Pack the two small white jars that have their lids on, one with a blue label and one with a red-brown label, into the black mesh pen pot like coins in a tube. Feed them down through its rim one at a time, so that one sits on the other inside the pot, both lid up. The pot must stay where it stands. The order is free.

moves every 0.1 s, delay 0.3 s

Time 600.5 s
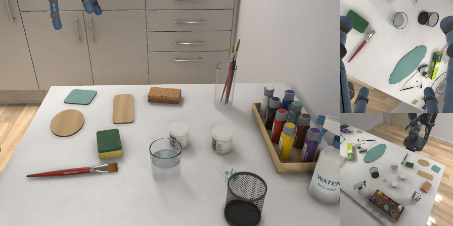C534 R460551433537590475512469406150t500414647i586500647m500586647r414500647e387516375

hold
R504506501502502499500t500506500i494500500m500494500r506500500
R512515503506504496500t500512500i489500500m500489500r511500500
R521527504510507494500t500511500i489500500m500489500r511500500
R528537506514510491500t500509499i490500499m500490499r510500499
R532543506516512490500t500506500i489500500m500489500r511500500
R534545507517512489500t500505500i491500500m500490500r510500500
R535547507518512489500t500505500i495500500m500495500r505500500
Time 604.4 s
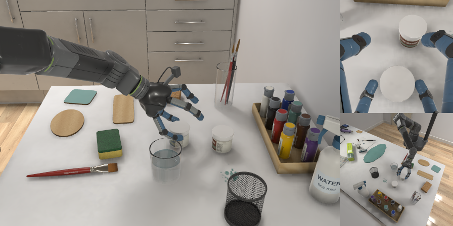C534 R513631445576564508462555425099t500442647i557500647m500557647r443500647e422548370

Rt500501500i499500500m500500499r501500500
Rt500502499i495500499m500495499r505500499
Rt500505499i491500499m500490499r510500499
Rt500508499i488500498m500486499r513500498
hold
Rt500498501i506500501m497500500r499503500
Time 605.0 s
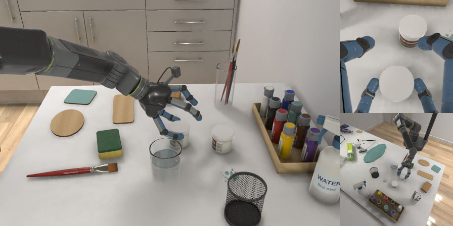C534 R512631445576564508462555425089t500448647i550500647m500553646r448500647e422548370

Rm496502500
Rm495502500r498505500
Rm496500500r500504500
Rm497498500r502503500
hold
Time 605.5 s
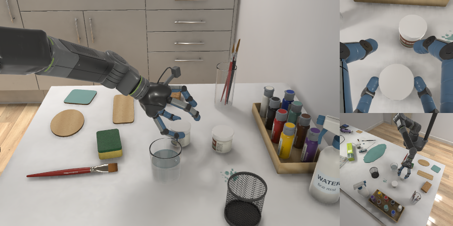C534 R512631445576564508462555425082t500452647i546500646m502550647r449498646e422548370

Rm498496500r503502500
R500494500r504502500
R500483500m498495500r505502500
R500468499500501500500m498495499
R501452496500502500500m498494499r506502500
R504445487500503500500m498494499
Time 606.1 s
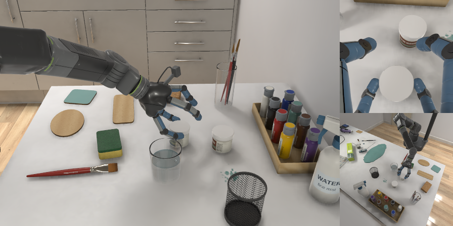C534 R513630444576564508462555425085t500451647i549500647m500552647r448500647e421548370

R509443475500504500500m498494499r507501500
R514452461500504500500e476478486
R518465450500505500500m498493499r507502499
R521478441500505500500r507503499
R522487437500505500500
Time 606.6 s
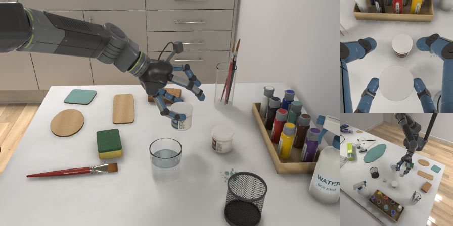C534 R514611439577564506460555427084t500451647i549500647m500551646r449499647e415540368

R523492434500505500500m497493500
R523495433500505500500
R524495433499505500500r507504499e491505480
R523495434499505500500m497493499e493506481
R523495435500505500500e495508482
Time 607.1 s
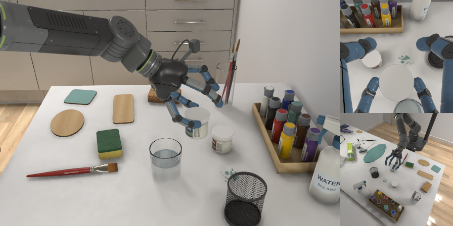C534 R523603415577564500455555430084t500451647i549500647m501551647r450499647e407536359

R522496438500504500500m496492499e496511482
R519496445500504500500e498511485
R515497454500503500500r507505499e499510488
R511497469m495492499
R506499482
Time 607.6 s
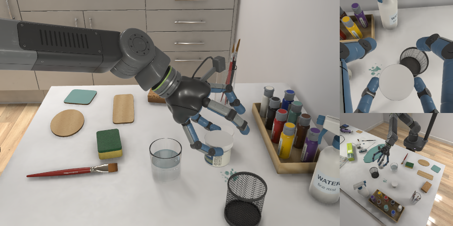C534 R532601388577564495450554432083t500451647i549500647m501550647r450499647e405540351

R503499493500501500500
hold
Rr508505499
Rm494492499r508505498
R501500500
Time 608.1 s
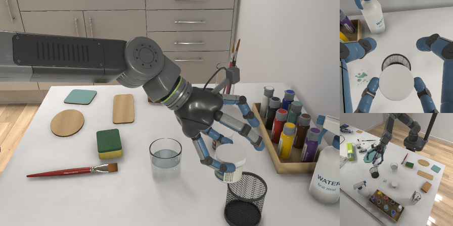C534 R536600377576564493449554434083t500451647i549500647m501550647r450499647e404543348

R509502499m494491499r508506498
R519506499
R527512499
R529518499r509506499
R522525499
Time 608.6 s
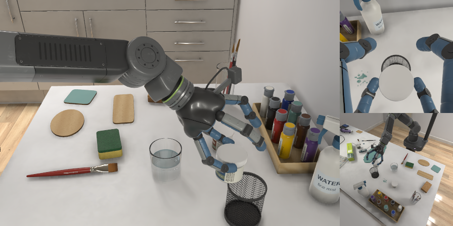C534 R537600377576564493448554434083t500451647i549500647m501550647r450499646e405543348

R513531499m494491498
R506533499
R502530500e506509501
R500524500m493490499r510506500
R500517501
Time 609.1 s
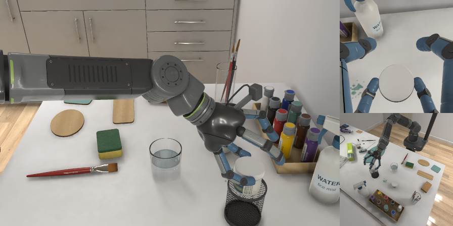C534 R546610377576564493448554434083t500451647i549500647m501550647r449500646e413552350

Rr511506499
R500505500
hold
hold
hold
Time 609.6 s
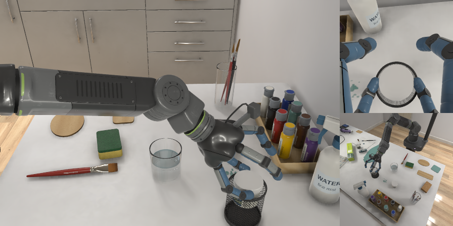C534 R547618377576564493448554434083t500451647i549500647m500550647r449500647e415555350

Rr511507498
Rt500497500i503500500m493492499r509507499
Rm493493499r508507499
R501500500r508508499
R502500500t500496500i504500500m493497499r504508499
R502499500t500498500i502500500m493496499r505508499
R502499499t500495500i506500500m493501499r500508499
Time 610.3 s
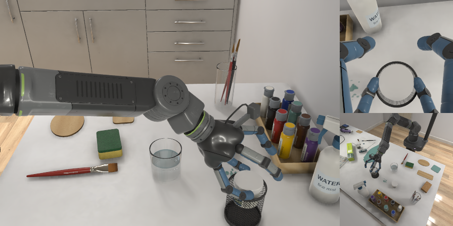C534 R547618377576564493448554434085t500449647i551500647m500550647r450499647e415555350

R502499500t500498500i502500500m493499499r502507499
R502499500t500494500i506500500m494504500r496506500
R502499500t500498500i502500500m495502500r499505500
R502499500t500494500i507500500m496508500r493504500
R502497501i505500500m497509500r492503500
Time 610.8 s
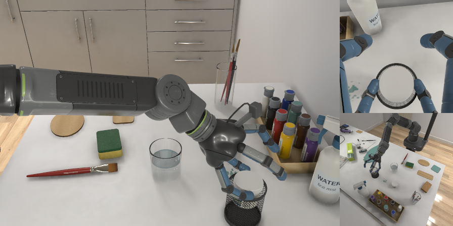C534 R547617376576564493448554434093t500444647i556500647m498553646r447502646e416555351

R500488506m498509500r491502500
R498479514500499500500m499509500r491501500
R494476532500496500500m501507500r494498500
R491479549500493499500m504501500r499496500e499485512
R488487562500491499500m505498500r501495500e502487515
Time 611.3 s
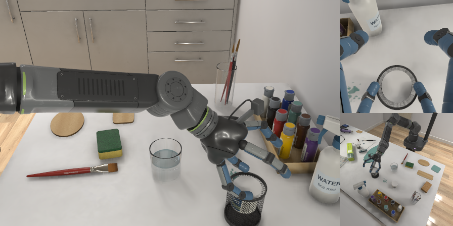C534 R548616377576564493448554434106t500438647i562500647m495560647r441505647e416555351

R487495567500490499500e504490517
R487499569500489500500e506493518
R486502570500489500500
R486502571500489500500r501500500
R486503570500490499500
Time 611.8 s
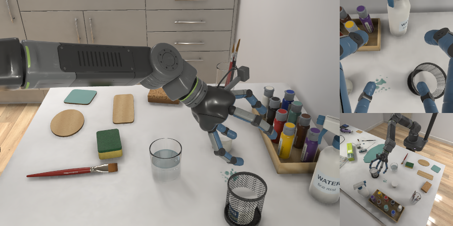C534 R544609399577564501456555429110t500437647i563500647m500564646r436500647e416550356

R487509568500490499500
R487515562500491500500
R490523547500492500500e511509516
R494526530500493500500e509510510
R497521515
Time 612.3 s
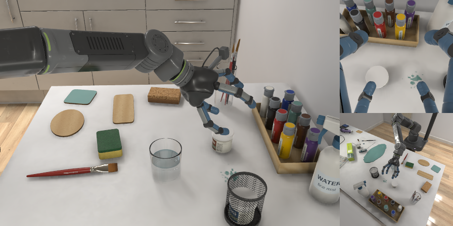C534 R539611428577563512467555423110t500437647i563500647m500563646r437500647e420550364

hold
hold
hold
hold
R504510500
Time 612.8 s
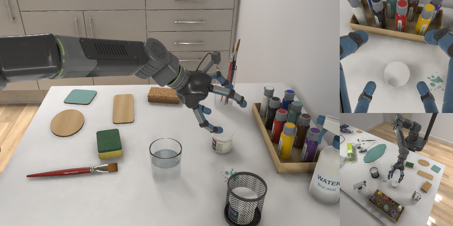C534 R537618438576563518473555421110t500437647i563500647m500563646r437500647e424553368

R509520501
R513528502
R514529503t500502500i498500500m500497500r503500500
R512526502i496500500m500495500r505500500
R509520502t500506500i490500500m500490500r510500500
R506512500t500499500i499500500m500499500r501500500
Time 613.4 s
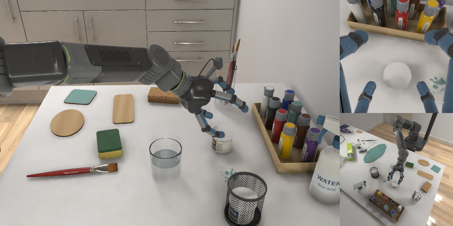C534 R539623439575563518473555421110t500437647i563500647m500563646r437500647e426557369

Rt500503500i495500500m500495500r505500500
Rt500499500i504500500m500503500r496500500
Rt500501500i498500500m500497500r503500500
Rt500506500i495500500m500495500r505500500
Rt500510500i495500500m500495500r505500500
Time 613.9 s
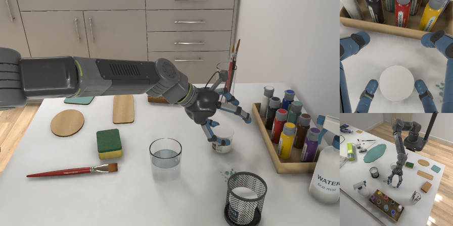C534 R542631439575563518473555421101t500440647i557500647m500557646r443500647e429563371

Rt500504500i495500500m500495500r505500500
Rt500504500i496500500m500499500r504500500
Rt500502499i495500499m500495499r505500499
Rt500506499i491500499m500490499r510500499
Rt500507498i489500498m499486498r513501498
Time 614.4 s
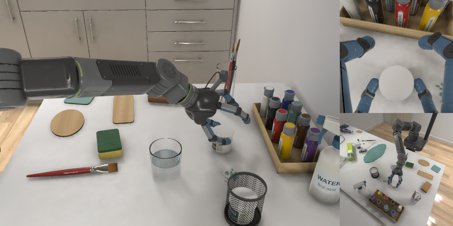C534 R542631439575563518473555421089t500448647i552500647m500553647r447500647e429563371

Rt500499500i502500500m499498500r501501500
Rt500497501i506500501m497500501r499503501
Rr499504501
Rm497499500r501504500
Rm497497500
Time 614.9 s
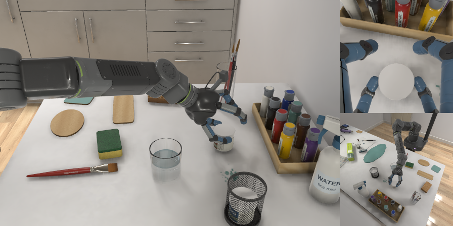C534 R542631439575563518473555421081t500453646i545500646m502550646r450497646e429563371

Rr503502500
Rm498496500
R500494500r504502500
R500483500m498495499r505502499
R500468498500502500500m498494499e493482501
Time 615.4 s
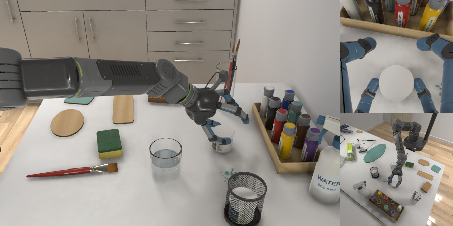C534 R542631439576563518473555421086t500451647i549500647m500552647r448500647e429563371

R499452495500505500500r506502499e490474503
R499444487500509500500m498494499
R497443474500512500500r506503499
R496452459500514500500m498494499r507503499
R495465445500515500500
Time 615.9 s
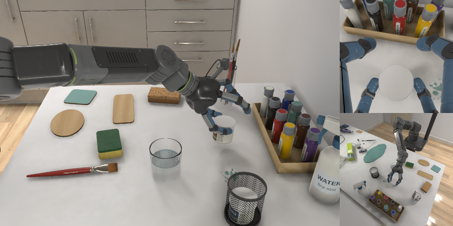C534 R542620438576563515470555422085t500450647i549500647m500551647r448499647e427559372

R494478437500516500500m497494500r507503499e479478480
R493487433500516500500e479481479
R493492432500515500500m496493500e480483480
R493494430500515500500r507504499e481487480
R494494431500515500500m496493499e482489482
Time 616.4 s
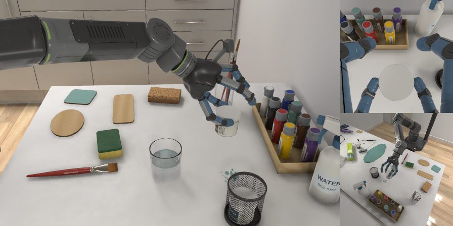C534 R541604419578563500455555430084t500450647i549500647m501551647r449499646e420548367

R493495434500515500500m496493499r508504500e483491483
R494495441500513500500e486493486
R495496452500511500500m496492499e489495489
R497497467500507501500m495492499e493497493
R498498482r508505499
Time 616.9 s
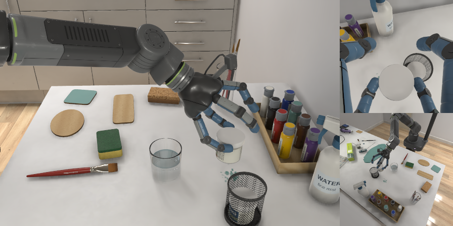C534 R538601390576563483442556441084t500450647i549500647m501550647r449499647e412542359

hold
R499500497499501500500
Rr509505499
R500500500m494491498
Rr509505498
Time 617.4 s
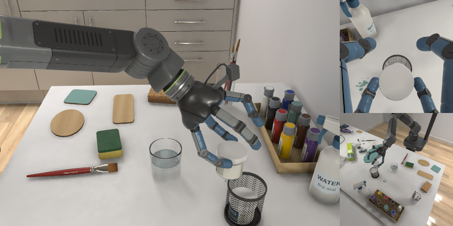C534 R536600379574563478437555446084t500450647i549500647m501550647r450499647e409541355

hold
R503501499
R511503497
R519506494r509506499
R524511492m493491499
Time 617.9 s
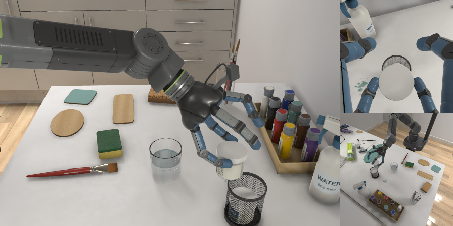C534 R536600379574563477437555445084t500450647i549500647m501550646r450499647e409541356

R524517492
R518524494r510506499
R511528497
R505528498m494490499
R502524500
